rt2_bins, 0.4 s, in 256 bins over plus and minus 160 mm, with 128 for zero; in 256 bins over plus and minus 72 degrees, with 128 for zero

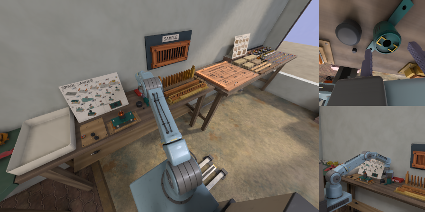R 731 -143 74, 0 1 -100, 49 -87 0, 67. Base. Camera 10 141 686, 61 -38 -70, -53 -85 0

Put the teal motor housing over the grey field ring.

0 128 127 125 128 128 128 19 128 128 128
